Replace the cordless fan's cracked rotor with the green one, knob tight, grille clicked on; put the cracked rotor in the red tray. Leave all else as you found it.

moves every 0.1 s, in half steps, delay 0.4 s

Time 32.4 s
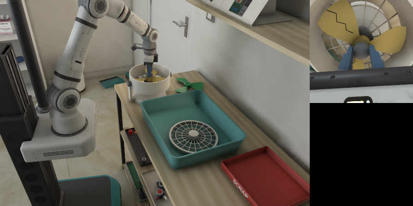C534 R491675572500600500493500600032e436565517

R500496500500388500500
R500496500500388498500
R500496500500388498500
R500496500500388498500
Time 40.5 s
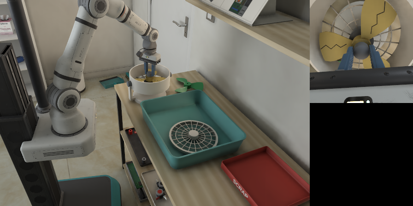C534 R491675572499600500403499525033e436564517

R500496500500388498500
R500496500500388498500
R500496500500388498500
R500496500500388498500
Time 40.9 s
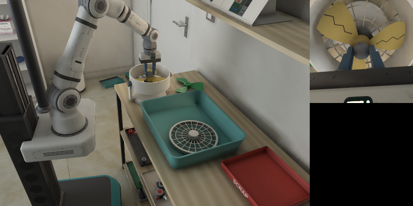C534 R491674572499600500412499453033e436565517

R500496500500388498500
R500496500500388498500
R500496500500394500500
R500496500500434500500
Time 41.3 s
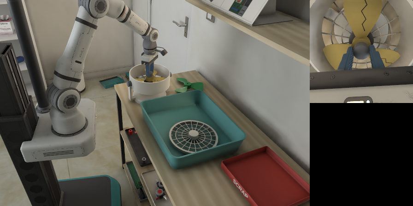C534 R491674572499600500475499403033e436565517

R500496500502476500500
hold
hold
R500496500500500500510
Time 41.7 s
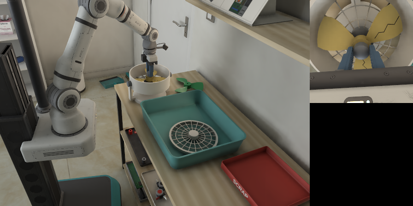C534 R491674572500600499550500413033e436565517

R500496500500500500508
hold
hold
R500500498500508500500
R500500498500546500500
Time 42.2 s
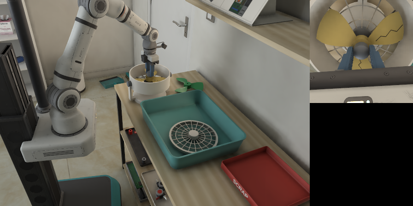C534 R491674572500600499554500416033e436565517

R500500500500588500500
R498500500500608500500
R498502500500612500500
R500500500502612500500
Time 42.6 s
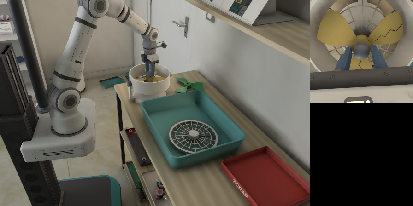C534 R491674572500600500548500413041e436564517

R500500500502612500500
R500500500500612500500
R500500500500612502500
R500500500500612502500
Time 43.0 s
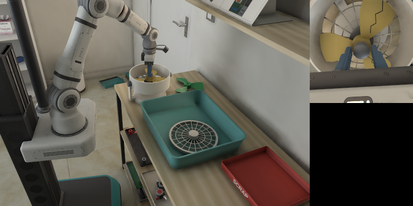C534 R491674572500600500472500404041e436564517

R500500498500614500500
R500500500500614500500
R500500500500612500500
R500500500500612500500
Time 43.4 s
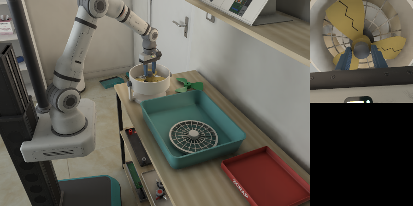C534 R491674572500600500410500456041e436564517

R498500500500612500500
R498498500502612500500
R500498500502612500500
R500500500500612502500
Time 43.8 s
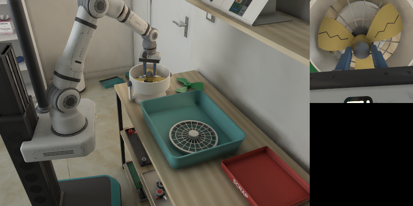C534 R491674572500600500407500538041e436564517

R500502500500612502500
R502500500500612500500
R500498498500612500500
R500500500502612500500
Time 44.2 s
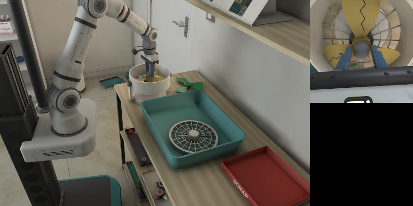C534 R491674572500600500466500594041e436564517

R500500500502612500500
R500500500500612500500
R498500500500612500500
R500500500500612500500
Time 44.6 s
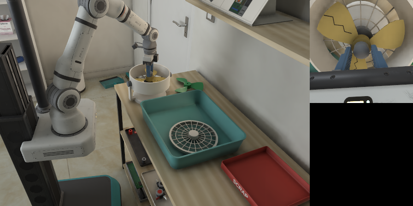C534 R491674572500600500547500588041e436564517

R500498500500612500500
R500500500500612500500
R500500500502606500500
R500500500502566500500
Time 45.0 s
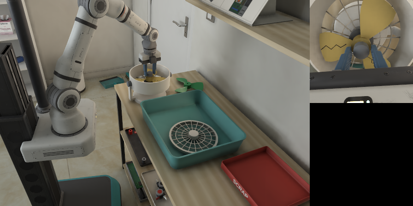C534 R491674572500600500597500525041e436564517

R500498500500524500500
hold
R500500500500500500460
hold
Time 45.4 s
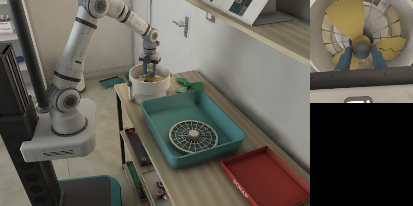C534 R491674572500600500586500450041e436564517

hold
hold
hold
hold
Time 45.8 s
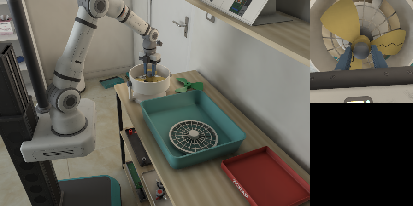C534 R491674572500600500584500446040e436564517

R500500500500492500500
R500500500500454500500
R500500500500412500500
R500498500500392500500
R500498500500388498500
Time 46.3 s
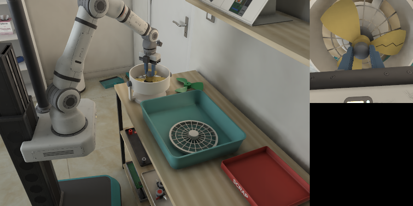C534 R491674572500600500585500447033e436564517

R500498500500388498500
R500498500500388498500
R500498500500388498500
R500498500500386498500
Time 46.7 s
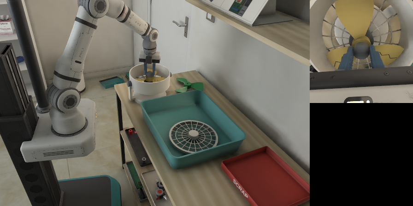C534 R491674572500600500600500507033e436564517

R500498500500386498500
R500498500500388498500
R500498500500388498500
R500498500500388500500
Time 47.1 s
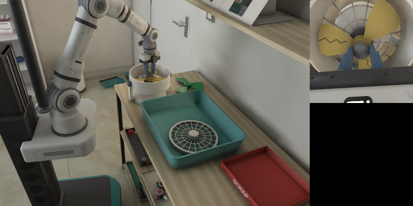C534 R491674572499600500561500579033e436564517

R500498500500388500500
R500498500500388500500
R500498500500388500500
R500498500500388498500
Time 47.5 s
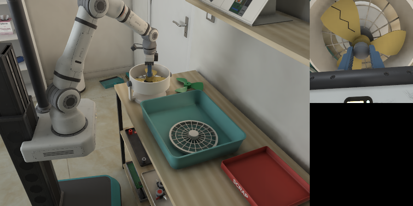C534 R491674572500600500472500596033e436564517

R500498500500388498500
R500498500500388500500
R500498500500386498500
R500496500500386498500
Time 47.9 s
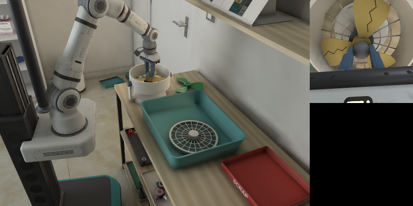C534 R491674572500600500415500553033e436564517

R500496500500388498500
R500496500500388498500
R500496500500388498500
R500494500500388498500
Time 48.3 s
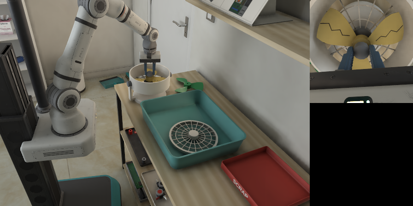C534 R491674572499600500407500463033e436564517

R500492500500388498500
R500492500500388498500
R500490500500388498500
R500488500500394500500
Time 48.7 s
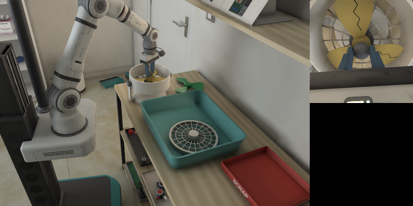C534 R491674572499600500456500410033e436564517

R500490498500434500500
R500500498500476500500
hold
hold
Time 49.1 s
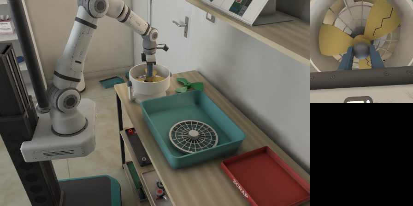C534 R491673572500600500536500407033e435564517

R502482498500502500500
R509464493500506500500
R535460474500514500500
R563472452500520500500
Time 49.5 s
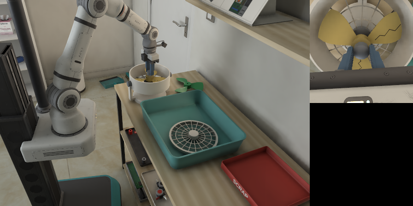C534 R491672572500600500554500416033e435564516

R583488438500522500500
R589500433498522500500
R591506433498520500500
R590508431500520500500
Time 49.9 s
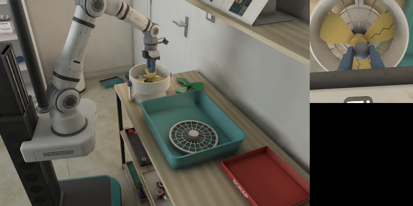C534 R496666568500600500548500412033e436563513

R590510431500522498500
R589514433500522498500
R587524435500524498500
R585534435500524500500
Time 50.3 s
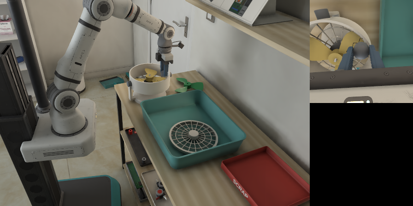C534 R515666554499600500533500406033e446566509

R579550440498526500500
R572566447498528498500
R557582457500528498500
R544592464500526498500
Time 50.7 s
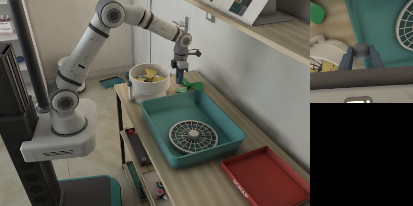C534 R536671537499600501514501401033e459573505

R531600476500526498500
R520598485500522498500
R509582493500516500500
R502562498500512500500
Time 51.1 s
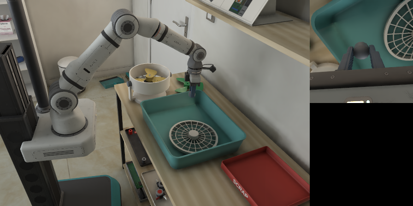C534 R548685528499600500496500400033e472584504

R500544500
R498530500500502498515
R500514500
R500504500
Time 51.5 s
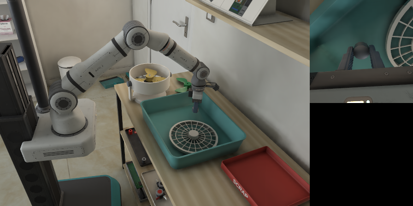C534 R552704525499600500482500402033e479594504

hold
hold
hold
R498480500
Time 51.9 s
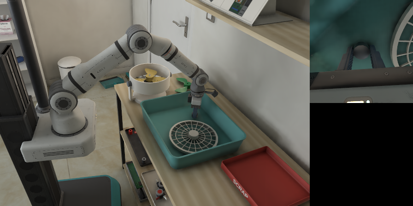C534 R552710526500600500480500402043e480596505

R498460500500500500510
R498436502500500496500
R497422504499498490500
R489408509498498484500
R478404517498498482500
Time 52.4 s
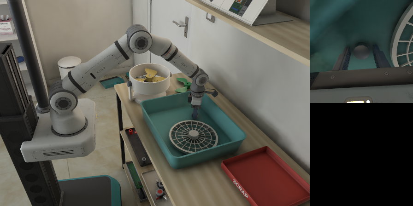C534 R552708525500600500480500402048e479593504

R465408528496498480500
R452418538495498478500
R441432547497498478500
R434444552498498480500
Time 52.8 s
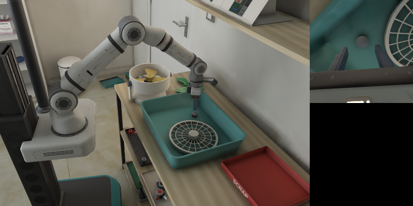C534 R550690527509600499481500402058e468581504

R428456557496498482500
R423466560496498482500
R419476560498498482500
R419484560498498484500
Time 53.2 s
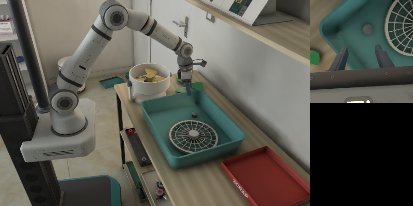C534 R539674536525597496482501402058e450568505

R419486560498498486500
R419486562498498484500
R419486560498498484500
R419488560496498486500
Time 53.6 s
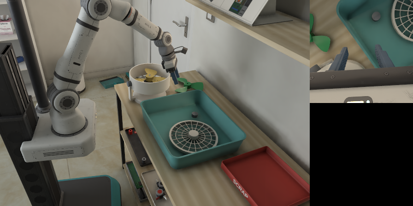C534 R523667548538592494484501401058e436561508

R426490555496500486500
R436490550499500488500
R452494536499498492500
R470496522499498494500
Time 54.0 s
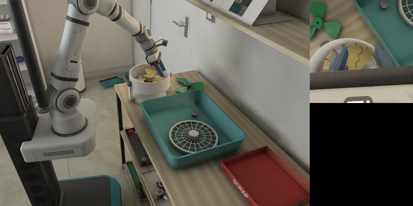C534 R505664561549587493485500401058e425558510

R487498510
hold
hold
R500500500
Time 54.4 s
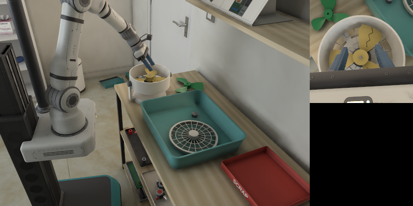C534 R493662571556582492486500401058e420558513

R500502500
R500512500
R500526500
R500542500
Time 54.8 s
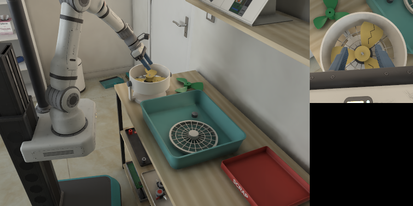C534 R492662571557582492486500401058e420558513

R500550500
R500546500
R498536500
R498524500
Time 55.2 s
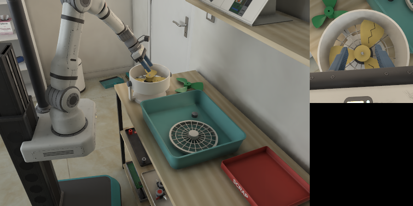C534 R492669572557582492486500401058e422559516

R500516500
R500508500
hold
hold
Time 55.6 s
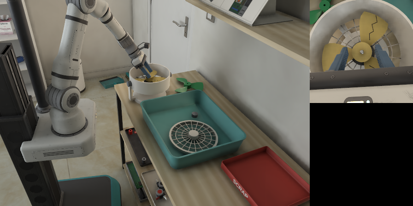C534 R492676572557582492486500401058e424562520

R500500500500500500460
R500500500500500500460
R500500500500500500460
R500500498500500500460
R500500500500500500490
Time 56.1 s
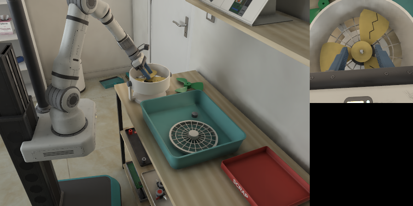C534 R492677572557582492486500401058e425562521

R504502500500500500490
R504502500500500500490
R504502500500500500490
hold
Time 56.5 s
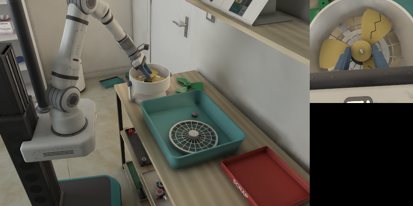C534 R492676572557582492486500401042e424562521

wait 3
R504484500
R504466500
R504448500
R504444498
R509438491500504498500
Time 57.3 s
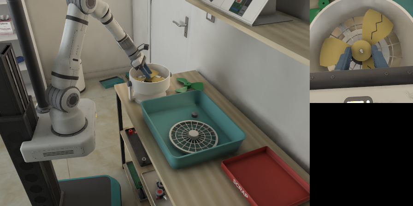C534 R492675572556582492486500401042e424562520

R516438480500506498500
R535452456500508500500
R556472431500510500500
R568492415500512500500
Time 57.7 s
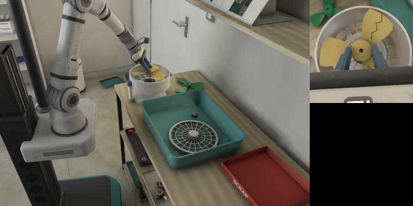C534 R493664571556582492485500401042e421558514

R570504411498512500500
R568510409498510500500
R570512409500510498500
R570512411500510498500
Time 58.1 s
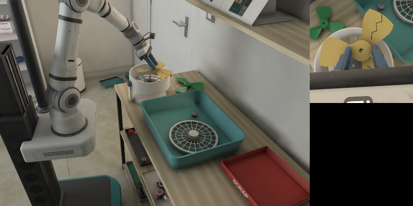C534 R503658558555582488479500402042e421556506

R568512411500510498500
R570512411500510500500
R570510409500510500500
R570512411498510500500
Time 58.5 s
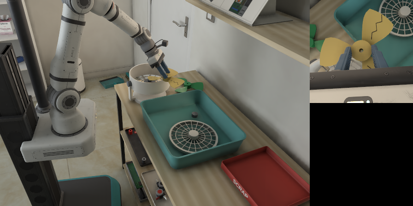C534 R520661536554582483470500405042e427557502

R568512411498510498500
R568512411500510498500
R570510411500510498500
R570512411500510500500
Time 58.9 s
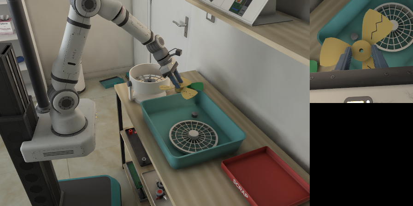C534 R534663517552583479463500407042e435559498

R570512411500510500500
R570510411500510498500
R568510411498510498500
R568512411498510498500
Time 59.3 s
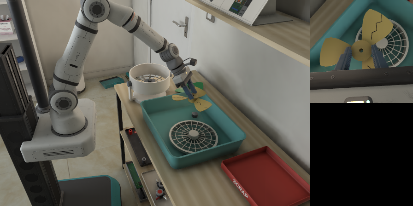C534 R547666500551583476457500410042e445562494

R570512411500510500500
R570512411500510500500
R570512411500510498500
R570512413498510498500
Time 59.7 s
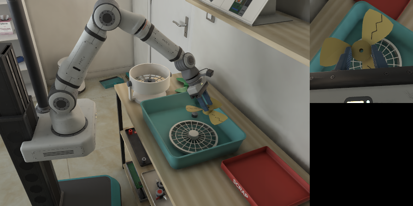C534 R564669478549582472450500413042e456568488

R568510413498510498500
R568510413500510498500
R570510411500508498500
R570512411500508500500
